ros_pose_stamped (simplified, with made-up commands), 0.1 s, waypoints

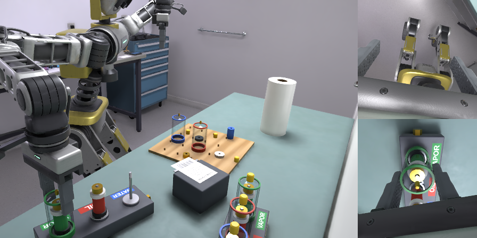R 103 -709 112, 0 0 -100, -81 59 0, 46. L 254 115 287, 0 0 -100, 0 -100 0, 110. Base. Camera 311 -1145 476, 2 92 -39, 100 0 5
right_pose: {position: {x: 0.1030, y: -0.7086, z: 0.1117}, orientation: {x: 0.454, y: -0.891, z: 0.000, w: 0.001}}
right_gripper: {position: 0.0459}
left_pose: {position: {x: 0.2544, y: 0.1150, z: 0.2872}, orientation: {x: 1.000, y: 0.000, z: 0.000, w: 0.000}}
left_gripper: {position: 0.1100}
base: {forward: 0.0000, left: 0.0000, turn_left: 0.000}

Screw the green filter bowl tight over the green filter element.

right_pose: {position: {x: 0.1028, y: -0.7090, z: 0.1117}, orientation: {x: 0.242, y: -0.970, z: 0.000, w: 0.001}}
right_gripper: {position: 0.0398}
left_pose: {position: {x: 0.2547, y: 0.1149, z: 0.2872}, orientation: {x: 1.000, y: 0.000, z: 0.000, w: 0.000}}
